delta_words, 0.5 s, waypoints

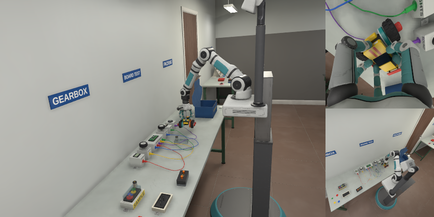R 163 706 2042, 0 100 0, 22 0 97, 62, tips 0 -42 145, 31 -6 142, 31 25 145, -29 22 144, -29 -4 141. Base. Camera 843, -2 28 96, 100 8 0

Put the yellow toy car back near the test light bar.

R left 2 down 38 near 69 tipaway 0 close 14t500505499i506488503m484502497r517502497l494489503 B500500500
